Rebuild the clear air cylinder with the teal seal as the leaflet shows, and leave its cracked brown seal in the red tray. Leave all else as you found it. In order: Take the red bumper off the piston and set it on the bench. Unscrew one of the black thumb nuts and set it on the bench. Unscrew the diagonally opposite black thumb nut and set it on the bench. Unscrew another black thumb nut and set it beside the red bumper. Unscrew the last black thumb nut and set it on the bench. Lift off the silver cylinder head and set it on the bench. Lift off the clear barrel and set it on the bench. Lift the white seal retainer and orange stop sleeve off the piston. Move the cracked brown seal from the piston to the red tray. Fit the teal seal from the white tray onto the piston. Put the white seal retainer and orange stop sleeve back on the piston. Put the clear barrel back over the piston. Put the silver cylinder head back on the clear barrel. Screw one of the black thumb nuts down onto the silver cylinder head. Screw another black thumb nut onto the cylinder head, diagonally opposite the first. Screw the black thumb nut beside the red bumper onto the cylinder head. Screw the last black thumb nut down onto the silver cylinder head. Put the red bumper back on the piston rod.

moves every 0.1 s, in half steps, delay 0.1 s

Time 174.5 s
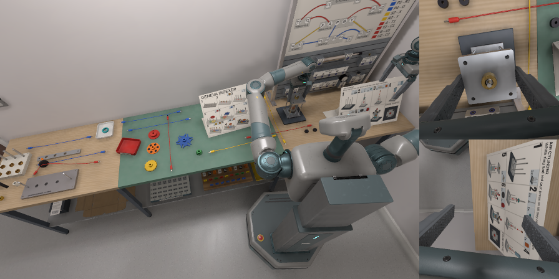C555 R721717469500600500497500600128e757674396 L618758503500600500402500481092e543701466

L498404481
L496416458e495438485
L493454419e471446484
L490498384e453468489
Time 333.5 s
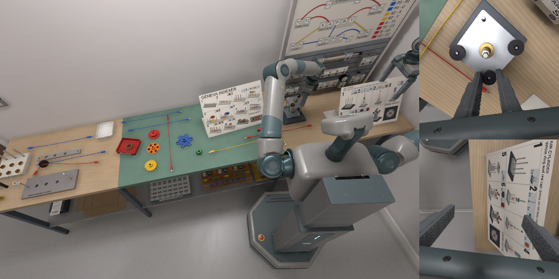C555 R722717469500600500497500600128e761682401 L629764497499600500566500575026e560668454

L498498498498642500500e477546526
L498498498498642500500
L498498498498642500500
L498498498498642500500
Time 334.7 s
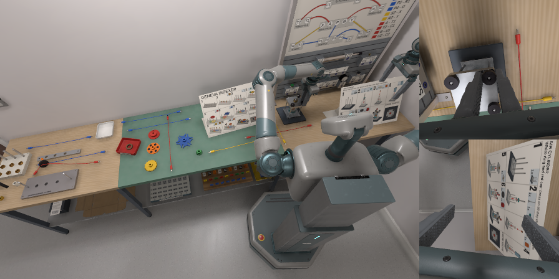C555 R722717469500600500497500600128e761682401 L629764497500600501509501400026e551685463

L498498498498642500500
L498498498498644500500e500530508
L498498498498644500500
L498498498498644500500
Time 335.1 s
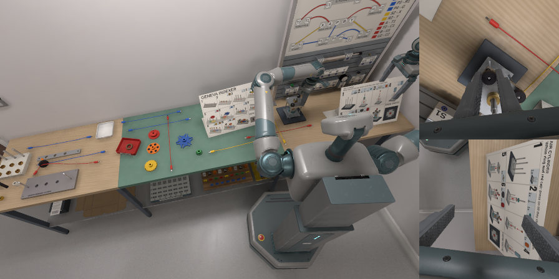C555 R722717469500600500497500600128e761682401 L629764497500600500434500425026e549690464

L498498498500642500500
L498498498500642500500
L498498498500642500500
L498498498500636500500e505520505
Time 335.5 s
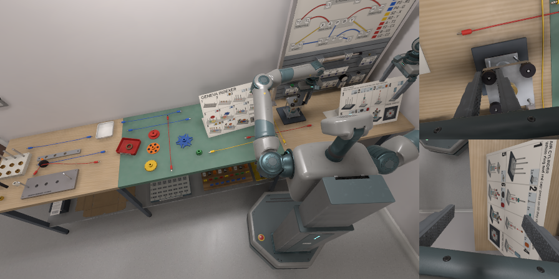C555 R722717469500600500497500600128e761682401 L629765497500600500400500496026e549695465

L498498498500598500500
L498498498500556500510
L498498498500522500509
hold
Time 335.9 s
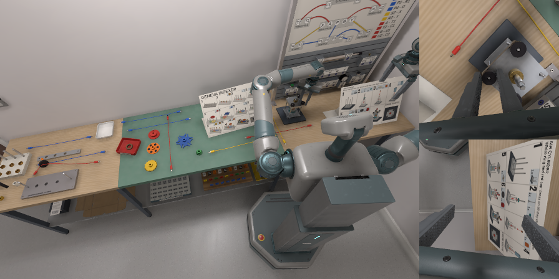C555 R722717469500600500497500600128e761682401 L629764497500600500412500548035e549697466

L498498498
L498498498500492500500
L498498498500454500500
L498498498500412500500
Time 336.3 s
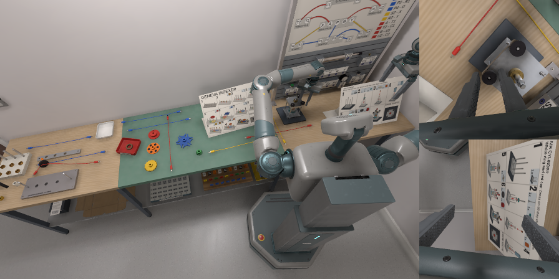C555 R722717469500600500497500600128e761682401 L629764497500600500411500546035e549697466

L498498498500378500500
L498498498500364500500
L496496497500358500500e509478496
L496496497500358500500
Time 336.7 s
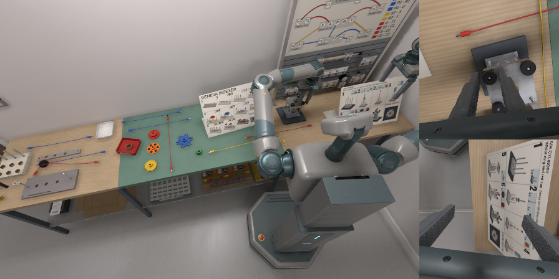C555 R722717469500600500497500600128e761682401 L629765497500600500402500482035e549695465

L498496498500356500500
L498498498500358500500
L498498498502358500500e510474492
L498498498500358500500
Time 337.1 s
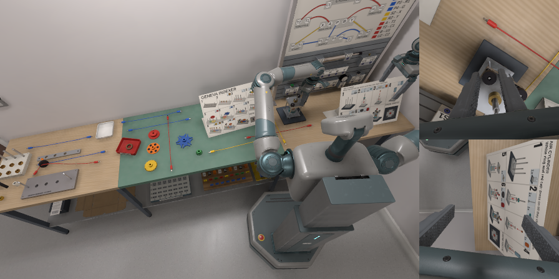C555 R722717469500600500497500600128e761682401 L629764497500600500445500416035e550691464

L498498498500356500500
L498498498500356498500
L498498498502356500500e512468488
L498496498502358500500
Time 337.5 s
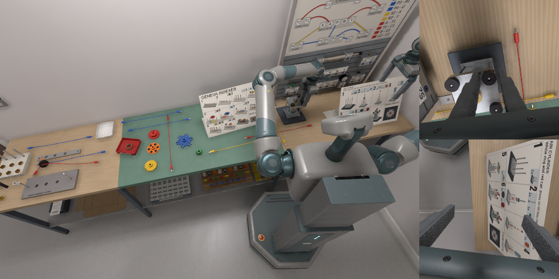C555 R722717469500600500497500600128e761682401 L629765497500600500523500403035e551687463

L498498498500358500500
L496498497500358500500
L496498497500356500500e519466485
L498496498502356500500
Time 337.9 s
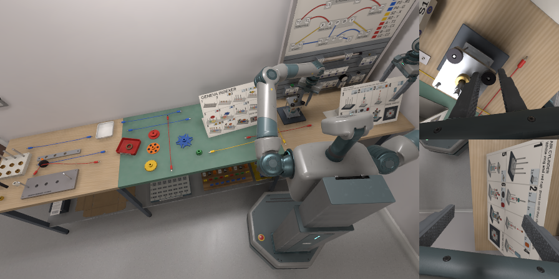C555 R722717469500600500497500600128e761682401 L629765496500600500586500450035e553681461

L498498498502356500500
L498498498502358500500
L496498499500358500500
L498498498500358500500e531464477
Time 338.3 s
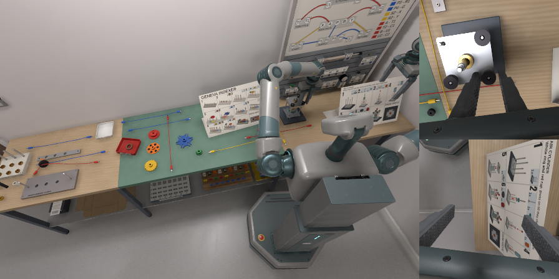C555 R722717469500600500497500600128e761682401 L629765496500600500596500528035e556674458

L498496498500356500500
L498496498502364500500
L498496498500402500500
L498498498500446500500
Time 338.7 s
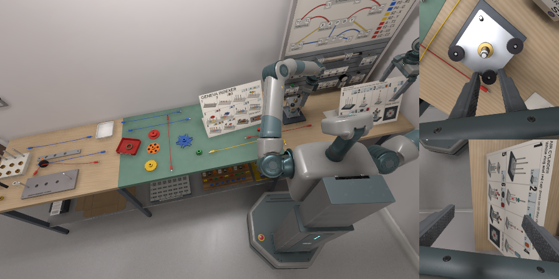C555 R722717469500600500497500600128e761682401 L629764496500600500547500588035e560668454

hold
L496498499
hold
L498498498500500500465
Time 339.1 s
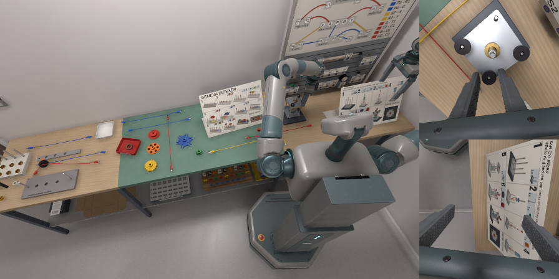C555 R722717469500600500497500600128e761682401 L629764497500600500533500594035e562666453

L498498498
hold
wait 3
L498498498500546500500
L498498498500590500500
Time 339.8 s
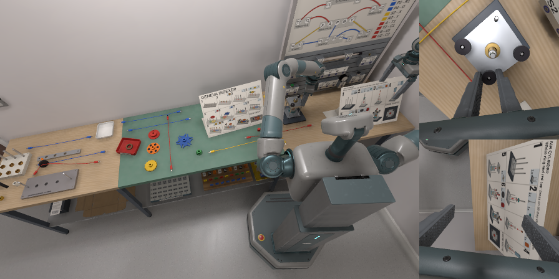C555 R722717469500600500497500600128e761682401 L629764497500600500534500594026e562666453

L498498498500626498500
L498498498500638498500
L498498498500642498500
L498498498500642498500
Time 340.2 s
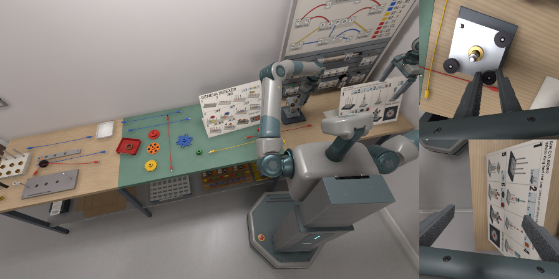C555 R722717469500600500497500600128e761682401 L629764497499600500590500543026e557672457

L498498498500642498500e482542521
L498498498498642500500
L498498498498644500500
L498498498498644500500
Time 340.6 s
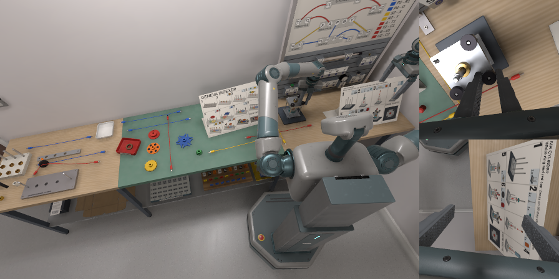C555 R722717469500600500497500600128e761682401 L629765496499600500593501464026e554679460

L498498498500644500500
L498498498500642498500
L498498498498642498500e493538515
L498498498498642500500
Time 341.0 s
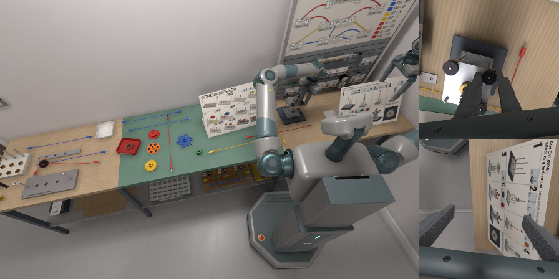C555 R722717469500600500497500600128e761682401 L629765497499600500547501412026e552683462

L498498498498644500500
L498498498498644500500
L498498498498644500500
L498498498498642500500e500528508
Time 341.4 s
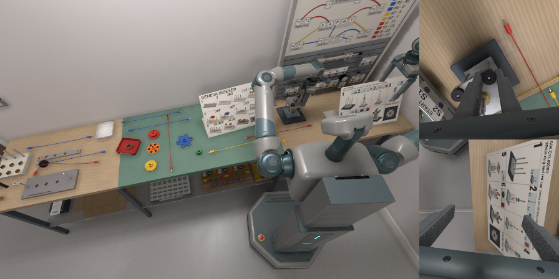C555 R722717469500600500497500600128e761682401 L629765497500600501459501409026e550690464

L498498498498642500500
L498498498498642500500
L498498498500644500500
L498498498500644500500
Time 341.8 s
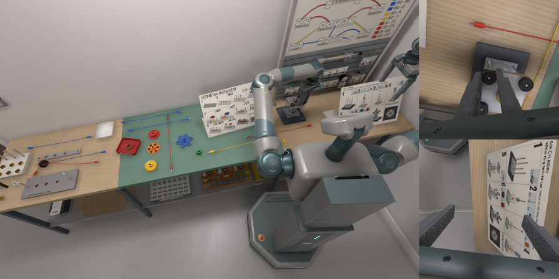C555 R722717469500600500497500600128e761682401 L629765497500600500406500467026e549694465

L498498498500644500500
L498498498500636500500
L498498498500598500500
L498498498500554500510
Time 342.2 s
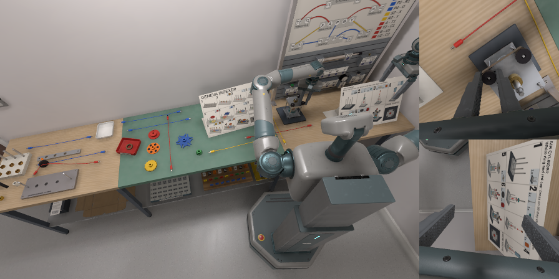C555 R722717469500600500497500600128e761682401 L629765497500600500406500534026e548697466

L498498498500520500508
hold
hold
L498498498500492500500
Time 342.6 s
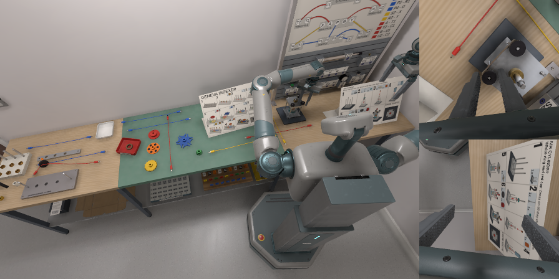C555 R722717469500600500497500600128e761682401 L629765497500600500412500548034e548699466

L498498498500454500500e507488497
L498498498500412500500
L498498498500378500500
L498498498500364500500
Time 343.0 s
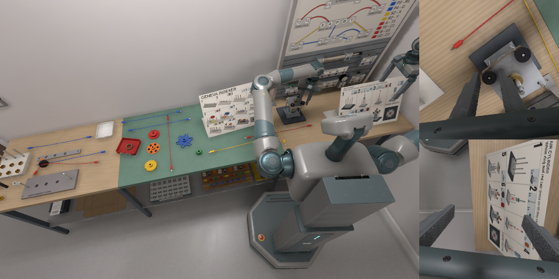C555 R722717469500600500497500600128e761682401 L629765497500600500402500521034e549697466

L496498497500360500500
L496498497500358500500
L498498498500358500500e509476494
L498498498500356500500
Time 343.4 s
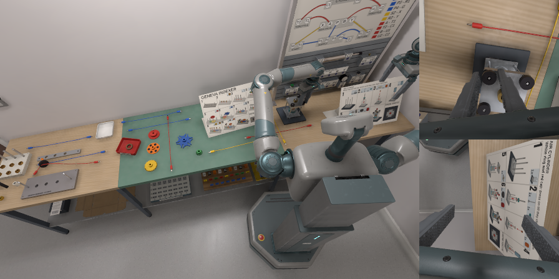C555 R722717469500600500497500600128e761682401 L629765497500600500417500445034e549694465

L498496498500356500500
L498498498500356500500
L498498498502358500500
L498498498502358500500e512472490
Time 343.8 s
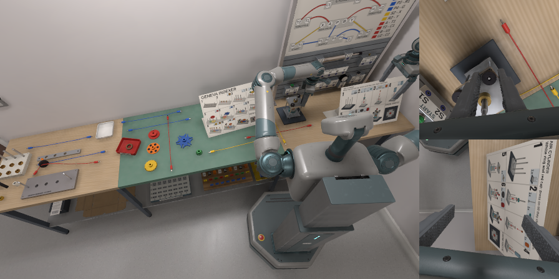C555 R722717469500600500497500600128e761682401 L629765497500600500483500401034e550689464

L498498498502358500500
L498496498500356498500
L496498497500356498500
L496498497500356498500e517466487
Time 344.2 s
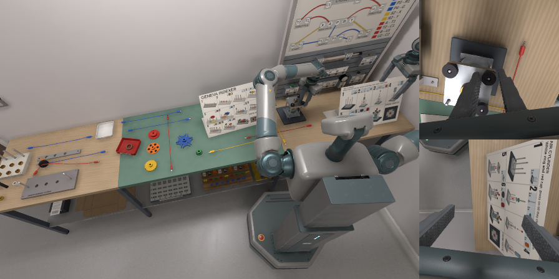C555 R722717469500600500497500600128e761682401 L629765496500600500560500420034e552684462

L498498498500358500500
L498496498500358500500
L498496498500358500500
L498496498502358500500
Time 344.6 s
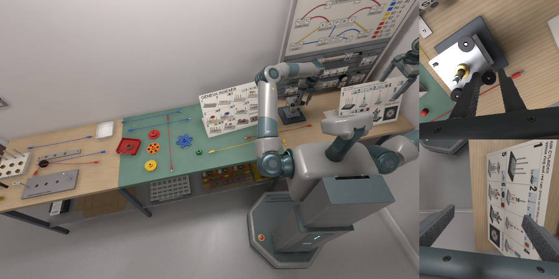C555 R722717469500600500497500600128e761682401 L629765496500600500600500498034e554677459

L496498497500356500500
L498498498500356500500
L498498498500356500500e537462476
L498498498500364500500
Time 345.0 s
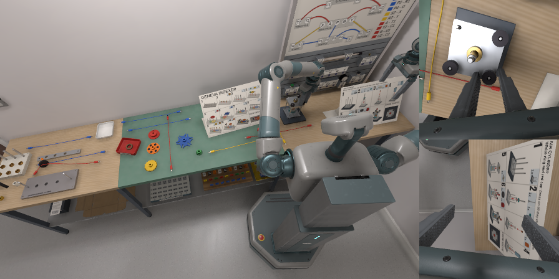C555 R722717469500600500497500600128e761682401 L629765496500600500570500572034e558670456

L496496499500402500500
hold
L496498499500480500500
hold
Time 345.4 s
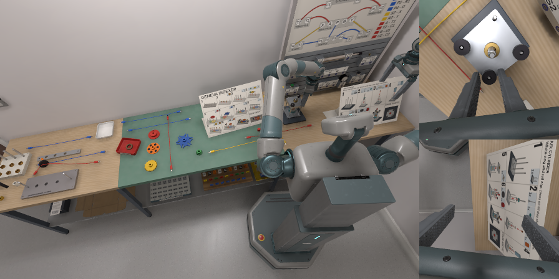C555 R722717469500600500497500600128e761682401 L629765496500600500534500594034e561666453

hold
L498498498500500500466
hold
hold
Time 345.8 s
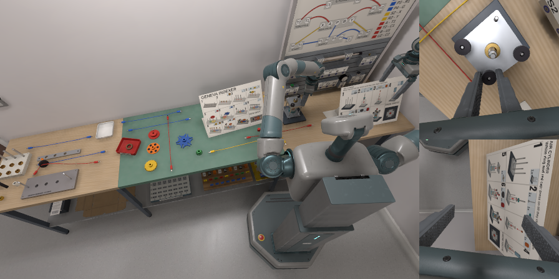C555 R722717469500600500497500600128e761682401 L629765497500600500533500594026e561666453

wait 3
L498498498500546500500
L498498498500590500500
L498498498500626500500
L498498498500638500500
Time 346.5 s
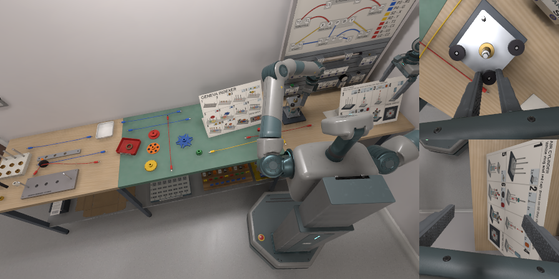C555 R722717469500600500497500600128e761682401 L629765497500600500559500581026e560668454

L498498498500642500500
L498498498500642500500
L498498498500642500500
L498498498498642500500e486544520
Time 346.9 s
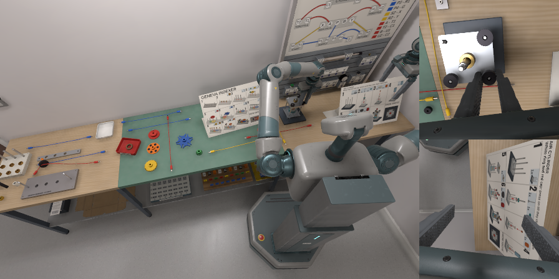C555 R722717469500600500497500600128e761682401 L629765497500600500599500514025e555675458

L498498498498642500500
L498498498498644500500
L498498498500644498500
L498498498500644498500
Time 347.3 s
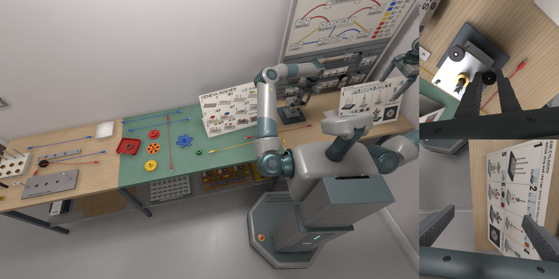C555 R722717469500600500497500600128e761682401 L629765497499600500578501438025e553681461

L498498498500642498500e493534513
L498498498498642500500
L498498498498642500500
L498498498500644500500
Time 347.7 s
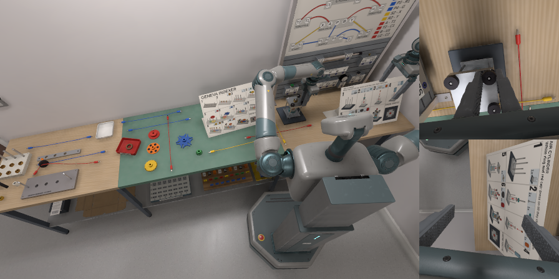C555 R722717469500600500497500600128e761682401 L629765497500600500509500400025e551686463

L498498498500644500500
L498498498500644500500
L498498498498642500500e503526507
L498498498498642500500
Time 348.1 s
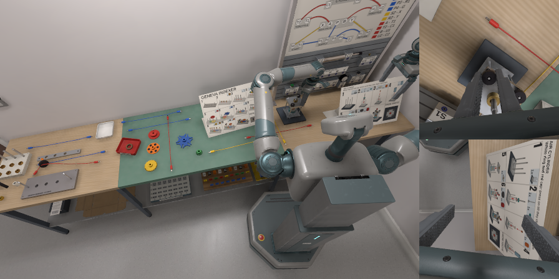C555 R722717469500600500497500600128e761682401 L629765497500600500426500432025e549693465

L498498498500642500500
L498498498500644500500
L498498498500644500500
L498498498500636500500
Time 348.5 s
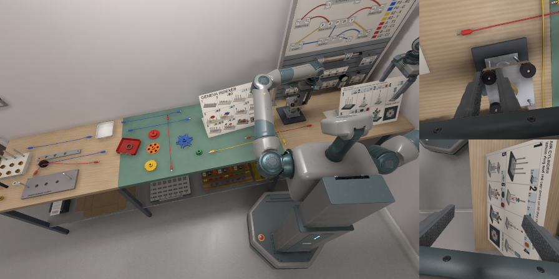C555 R722717469500600500497500600128e761682401 L629765496500600500400500507025e549697466

L498498498500598500500
hold
L498498498500522500500
hold
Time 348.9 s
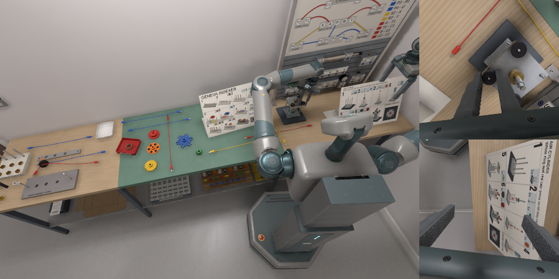C555 R722717469500600500497500600128e761682401 L629765496500600500411500546025e549699466

hold
hold
L498498498500502500513
hold
hold
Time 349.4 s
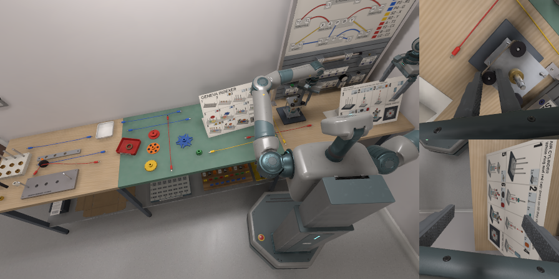C555 R722717469500600500497500600128e761682401 L629765496500600500412500547038e549699466

hold
L498486498
L498466498
L481450482500488500500e487468493
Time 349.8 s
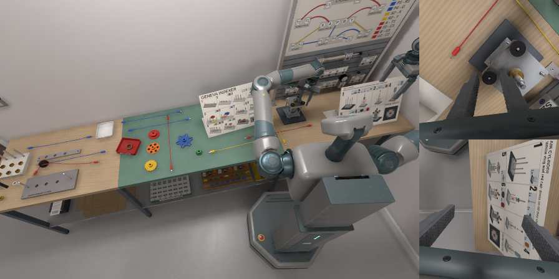C555 R722717469500600500497500600128e761682401 L629764497500600500412500548038e549699466

L454448453500466500500e449456488
L423462422500444500500
L403484402500426500500
L392510392500416500503
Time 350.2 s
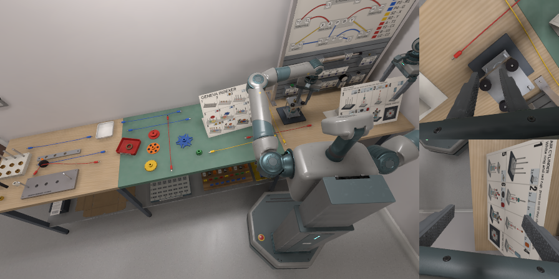C555 R722717469500600500497500600128e761682401 L619757487500600501403500524038e537691464

L391532390498412500500
L395550388498412500500e389496473
L397562391498412500500e395502472
L397570391498414500500e400510471
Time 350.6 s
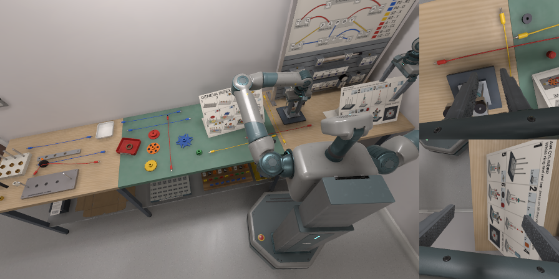C555 R722717469500600500497500600128e761682401 L604762472500600501402500481041e522689460

L396574393498414500500e406516470
L400574395496416499503e412520469
L405570401496418499500
L422566418498434500500
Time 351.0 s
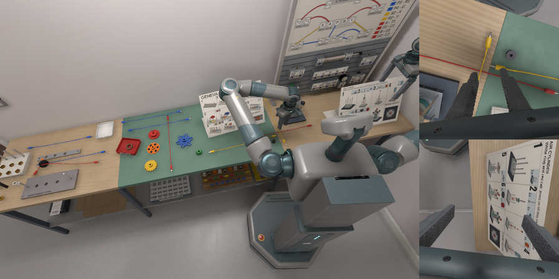C555 R721717469500600500497500600128e761682401 L588774455500600501422501437044e506690455

L448562443498456500500
L471550468498476500500
L488530486
hold
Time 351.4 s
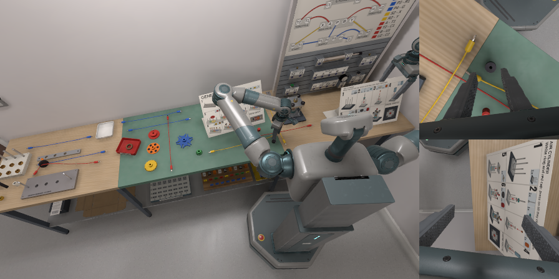C555 R722717469500600500497500600128e761682401 L580784446501600500440501420044e497695452

hold
hold
L496516497500500500496
L498534500500500500494
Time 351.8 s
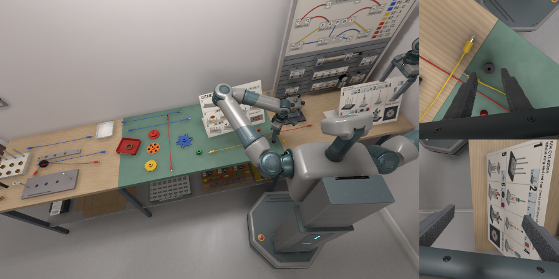C555 R722717469500600500497500600128e761682401 L579785446500600500441500419044e497697453

L498552500
L498562500e512542512
L498562498
L498554498
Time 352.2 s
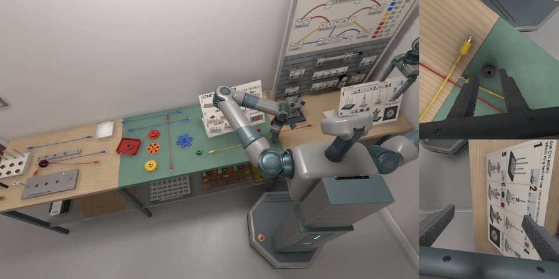C555 R722717469500600500497500600128e761682401 L579795446500600500441500419038e498703455

L498536498
hold
L498506498
hold
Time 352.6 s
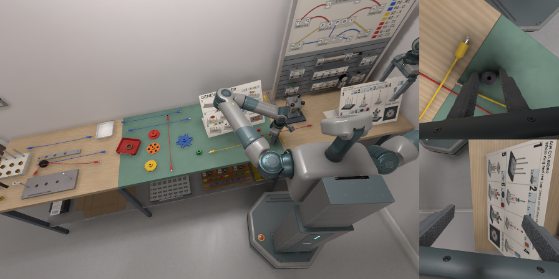C555 R722717469500600500497500600128e761682401 L579799446500600500441500419038e498707455

hold
L498498498500500500462
hold
hold
hold
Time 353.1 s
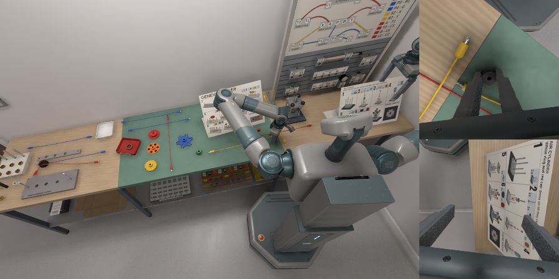C555 R722717469500600500497500600128e761682401 L579800446500600500441500419026e499707455

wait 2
L498476498
L500450502502498500500
L507414516502488500500
L516394536500474500500e509426487
